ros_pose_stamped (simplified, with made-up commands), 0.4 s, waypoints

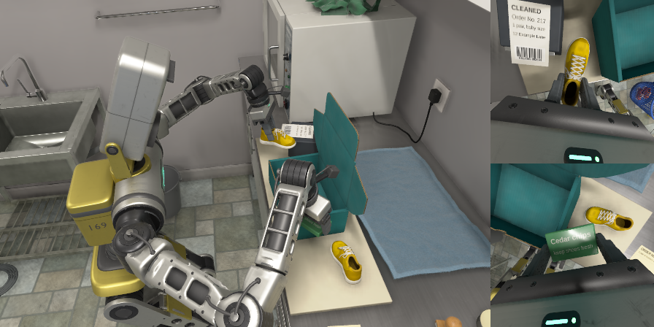R 463 -204 1054, 26 17 -95, 55 -84 0, 85. L 468 180 1045, 27 -15 -95, -49 -87 0, 29. Base. Camera 225 -728 1746, 12 74 -66, 98 -21 -6
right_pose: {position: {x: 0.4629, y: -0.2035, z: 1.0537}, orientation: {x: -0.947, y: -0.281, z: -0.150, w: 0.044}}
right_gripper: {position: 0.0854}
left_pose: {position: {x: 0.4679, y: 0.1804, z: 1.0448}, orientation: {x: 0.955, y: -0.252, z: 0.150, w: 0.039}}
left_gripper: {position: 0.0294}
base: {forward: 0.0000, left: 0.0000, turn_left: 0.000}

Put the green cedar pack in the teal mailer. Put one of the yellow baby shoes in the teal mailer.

right_pose: {position: {x: 0.4840, y: -0.1456, z: 1.0580}, orientation: {x: -0.881, y: -0.446, z: -0.140, w: 0.071}}
right_gripper: {position: 0.0840}
left_pose: {position: {x: 0.4721, y: 0.1701, z: 1.0645}, orientation: {x: 0.980, y: -0.128, z: 0.154, w: 0.019}}
left_gripper: {position: 0.0218}
